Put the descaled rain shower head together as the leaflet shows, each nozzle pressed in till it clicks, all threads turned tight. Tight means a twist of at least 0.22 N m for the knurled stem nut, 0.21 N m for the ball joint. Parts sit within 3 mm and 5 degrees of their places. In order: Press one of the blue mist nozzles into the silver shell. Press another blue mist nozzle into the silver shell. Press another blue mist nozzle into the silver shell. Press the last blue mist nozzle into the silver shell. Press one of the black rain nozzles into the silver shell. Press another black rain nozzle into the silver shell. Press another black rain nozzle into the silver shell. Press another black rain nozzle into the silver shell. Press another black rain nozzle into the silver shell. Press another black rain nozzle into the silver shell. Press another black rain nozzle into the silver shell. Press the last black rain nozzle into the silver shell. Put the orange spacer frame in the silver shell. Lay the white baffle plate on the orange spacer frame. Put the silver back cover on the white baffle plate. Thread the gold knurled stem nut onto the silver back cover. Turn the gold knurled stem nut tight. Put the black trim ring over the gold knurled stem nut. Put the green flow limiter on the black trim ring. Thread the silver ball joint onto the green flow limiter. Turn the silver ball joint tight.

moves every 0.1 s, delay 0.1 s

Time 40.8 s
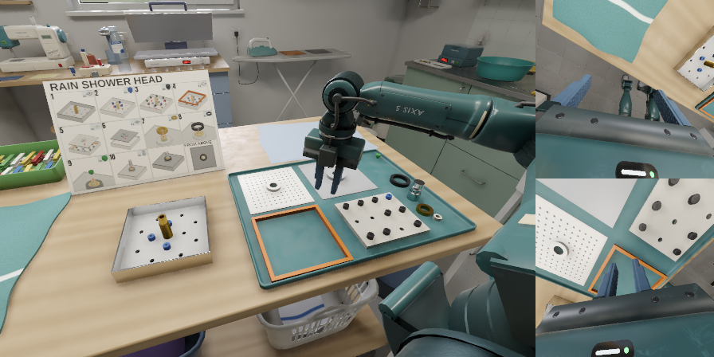C536 R537592358499600501587501452025e596540317 L386553282500600500583500556110e378516209 E465536

R553500515500502499500
R554499515
R554500515500501500500
R553501515500501500500
R549504514
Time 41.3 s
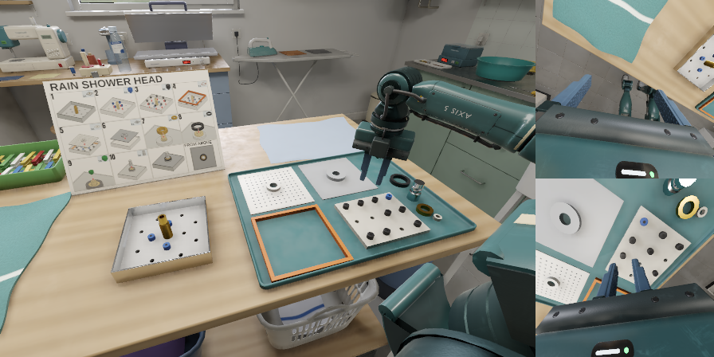C536 R564592365499600500586501450025e606545306 L386553282500600500583500556110e378516209 E465536

R542508512
R526517508
R510525504
R500522501
R499515500500501500500
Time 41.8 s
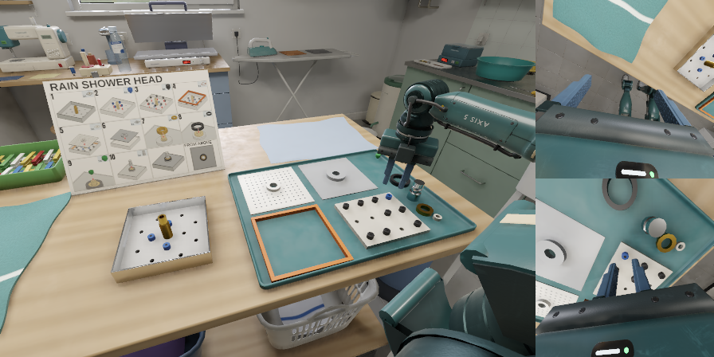C536 R579600369500600500586500449025e609546302 L386553282500600500583500556110e378516209 E465536

hold
R500502500
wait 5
R499501500
hold
hold
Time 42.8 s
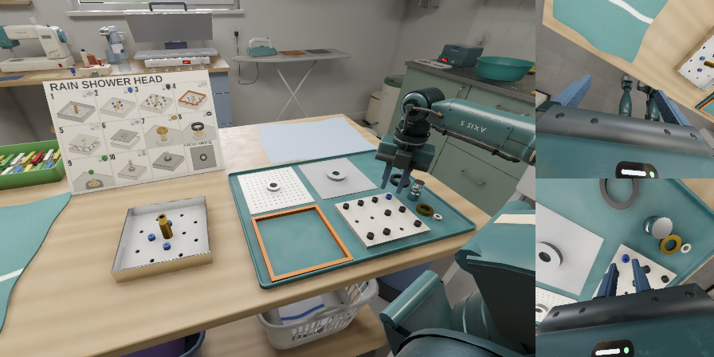C536 R579602369500600500586501448025e609546302 L386553282500600500583500556110e378516209 E465536

hold
R501509500
R502517500
R502518500
R501513501
R500507500
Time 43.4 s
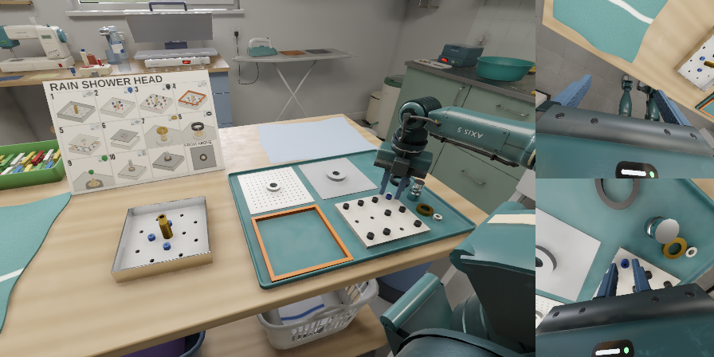C536 R579608369500600500586500448025e609546302 L386553282500600500583500556110e378516209 E465536

hold
hold
R500500500500500500475
hold
hold
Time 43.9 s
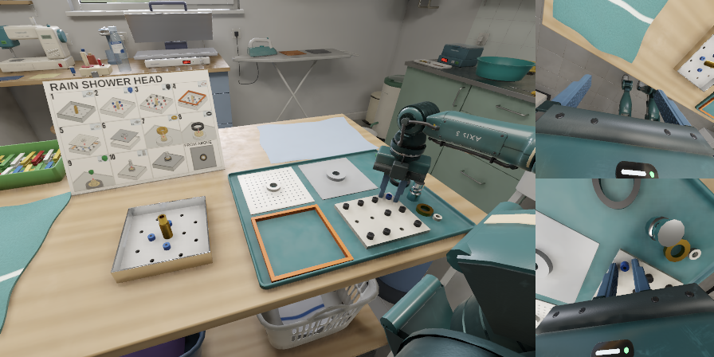C536 R579609369500600500586500448020e609546302 L386553282500600500583500556110e378516209 E465536

hold
R500498500
R500490500
R499479500
R495466499
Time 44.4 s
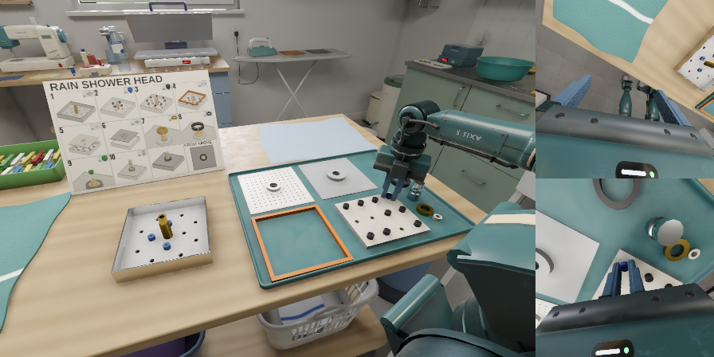C536 R579608369500600500586501448013e609546302 L386553282500600500583500556110e378516209 E465536

R488458497
R473462494
R459473491
R449486489500501499500
R446496488
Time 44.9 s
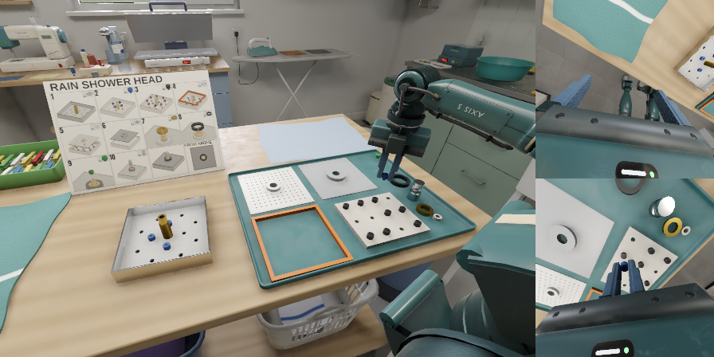C536 R569591367500600501586501448013e607545304 L386553282500600500583500556110e378516209 E465536

R445500488500501500500
R445501488500501501500e481489521 Le500500501
R445501488500501501500e478488523
R444499489500502501500e474488524
R443501487e470489525
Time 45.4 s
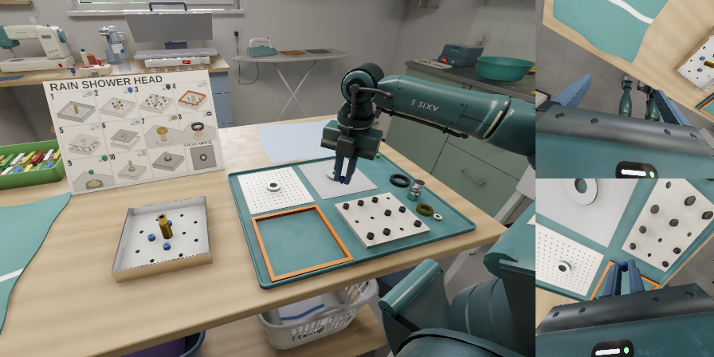C536 R541589362500600501585500447013e598541315 L386553282500600500583500556110e378516209 E465536

R444501488e467487524
R445500488e465490523
R445500488500501501500e462492522
R445501487e459491520
R445501487500501500500
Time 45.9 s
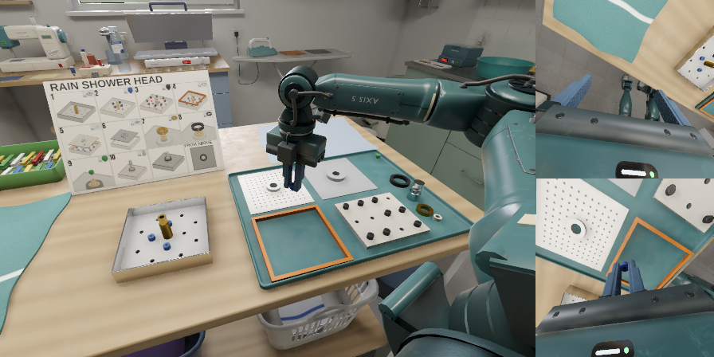C536 R512590356500600501584500445013e580535328 L386553282500600500583500556110e378516209 E465536

R446500488500501500500
R445500488500501501500
R445500487500501501500
R445501487500501500500
R445501487500501500500
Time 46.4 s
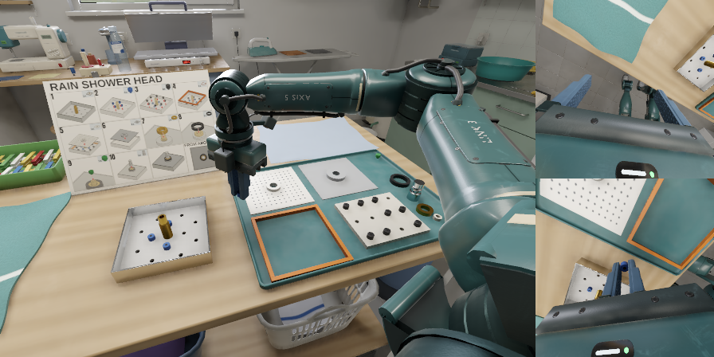C536 R484590350501600501582500443013e556532335 L386553282500600500583500556110e378516209 E465536

R447503488e451496499
R453512489500501501500
R459521491
R473528494
R485527497
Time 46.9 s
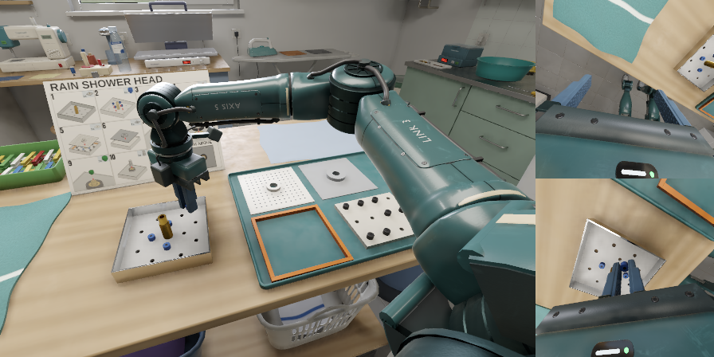C536 R458594344501600501581500442013e530533335 L386553282500600500583500556110e378516209 E465536

R495521499
R499514499
R500507500
hold
R500500500500501500500
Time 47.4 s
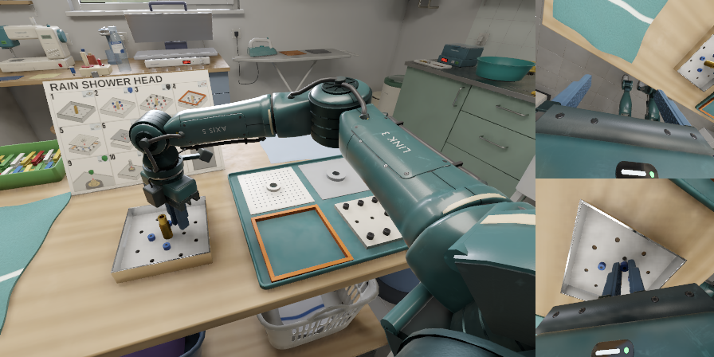C536 R454604343500600501581500442013e526537335 L386553282500600500583500556110e378516209 E465536

hold
hold
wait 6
R501500501
hold
hold
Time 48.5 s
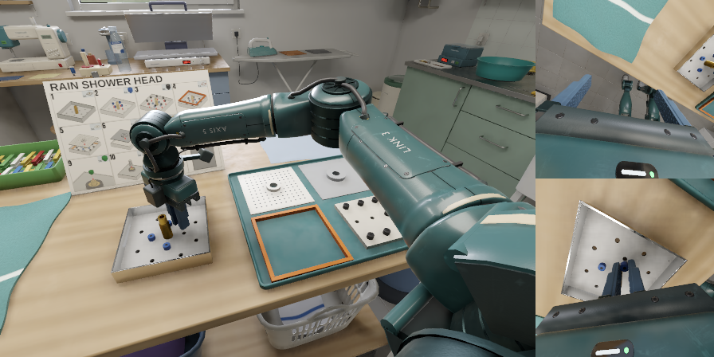C536 R454604344500600501581500441013e526537335 L386553282500600500583500556110e378516209 E465536

hold
R500506499
R500513499
R500515499
R499512500
R500510500
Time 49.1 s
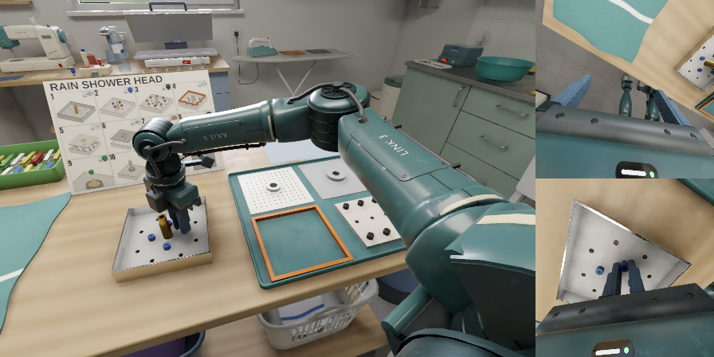C536 R454608343501600501581500441013e526539335 L386553282500600500583500556110e378516209 E465536

R501511500
R501513500
R502514500
hold
R502509500
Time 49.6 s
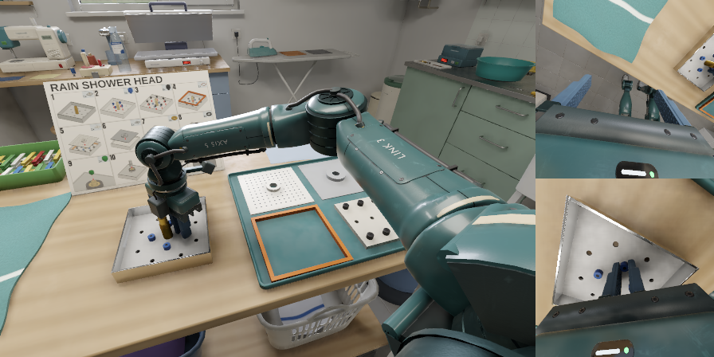C536 R454611344500600501581501441013e526541336 L386553282500600500583500556110e378516210 E465536

R501504500
R500499500
R500498500
hold
hold
R500498500500500500510
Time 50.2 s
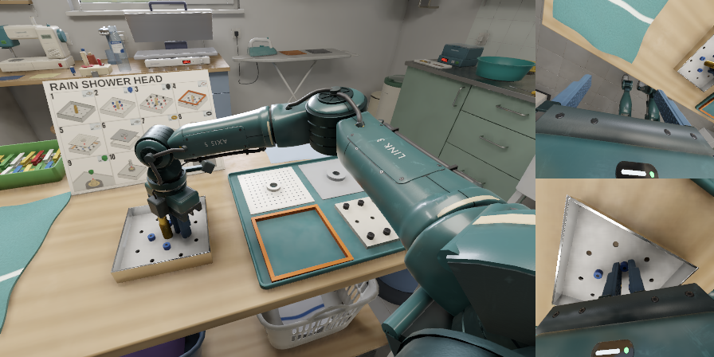C536 R454610343501600501581500441013e526541335 L386553282500600500583500556110e378516209 E465536

R500498500500500500509
hold
hold
R500495500
R501486500
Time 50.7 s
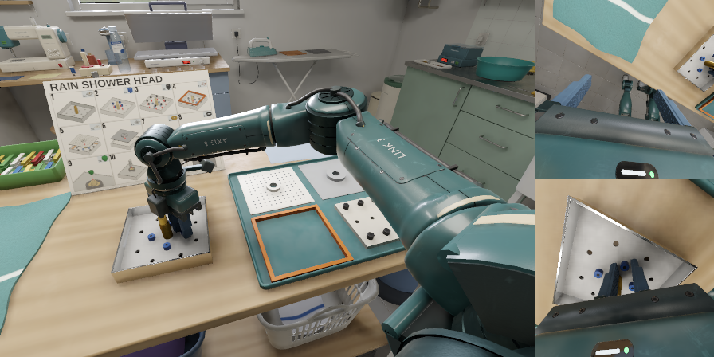C536 R454610343500600501581500441022e526541335 L386553282500600500583500556110e378516209 E465536

R505474501500500500503
R511463503
R524463505500499500500
R538471508
R549484510500498500500
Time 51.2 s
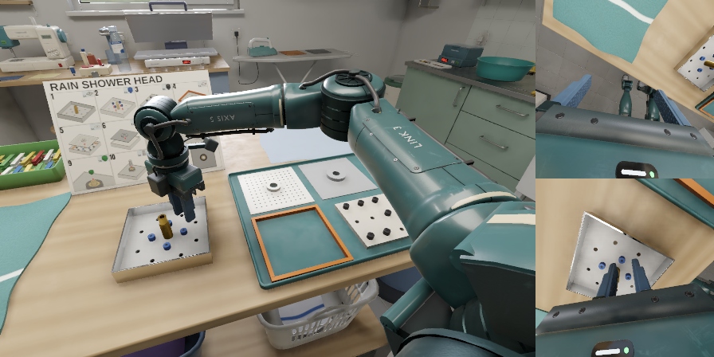C536 R459596344500600501581501442025e532534336 L386553282500600500583500556110e378516209 E465536

R553493511e551495500
R555499511500499499500e551499497
R555500512500499499500e550502494
R555500512500498499500e551503490
R555500512
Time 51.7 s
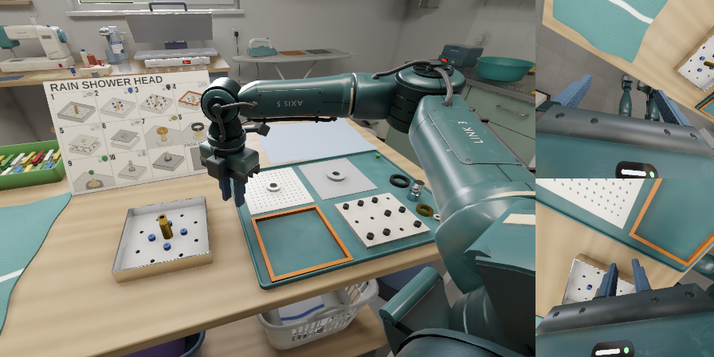C536 R486592349500600501583501444025e558533335 L386553282500600500583500556110e378516209 E465536

R554500511500499500500
R555499511500499500500
R555499511500498500500
R555500511
R554500511499499499500
